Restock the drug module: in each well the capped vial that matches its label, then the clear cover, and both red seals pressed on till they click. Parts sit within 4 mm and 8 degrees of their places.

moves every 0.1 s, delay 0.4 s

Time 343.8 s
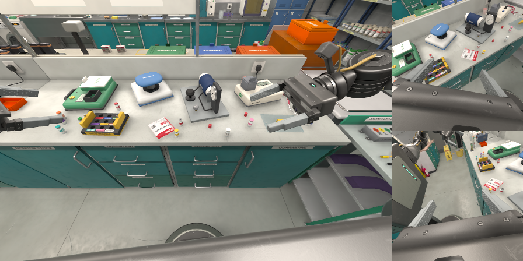C549 R538557317409541492494505600110e642569293 L397560326537556574576528441110e339546229

hold
B500500502
B500500508
B500500517
B500500527
L498500499 B500500535
B500500543
R499500500 B500500550
R499500500 B500500557
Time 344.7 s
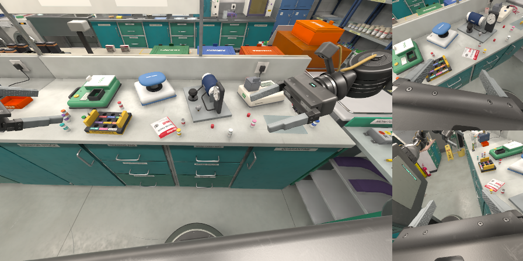C549 R538557317409541493494505600110e642569292 L397560326537556574576528441110e339546231

L500500499 B500500563
B500500569
L499500499 B500500574
B500500579
R499499500 B500500582
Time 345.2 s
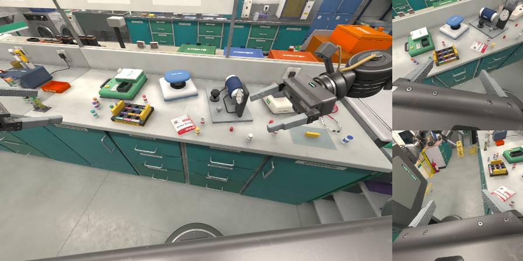C549 R537557317409541492494505600110e643569290 L396560326537556574576528441110e339546233

B500500585
B500500586
B500500586
R500500499 B500500586
B500500586
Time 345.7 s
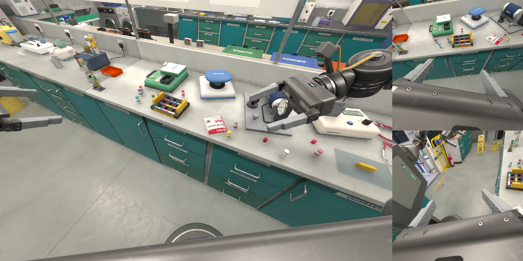C549 R537557317409541492494505600110e644569289 L396560326537556574576528441110e339546234

B500500583
B500500582
B500500577
B500500572
B500500568
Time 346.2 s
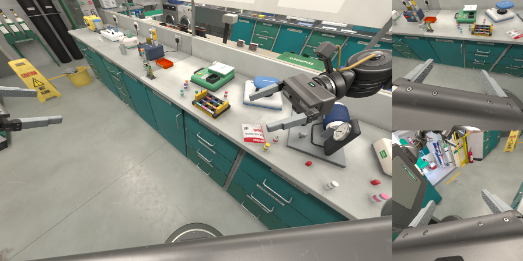C549 R537557317409541492494505600110e643569289 L396560326537556574576528441110e339546234

B500500562
R501500500 B500500556
B500500548
L501500500 B500500540
R501500499 B500500531
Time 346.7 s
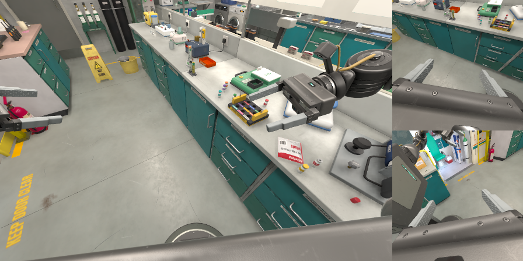C549 R537557317409541492494505600110e643569291 L396560326537556574576528441110e339546232

B500500524
L501500501 B500500515
R502500500 L502500501 B501500506
B507500501
L501500501 B519500499
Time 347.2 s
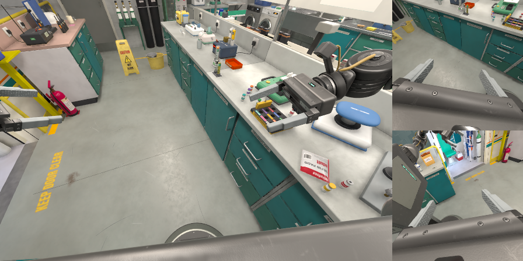C549 R537557317409541492494505600110e642569292 L396560326537556574576528441110e339546230

B533500500
B546500499
B556500500
B563500500
B564500500
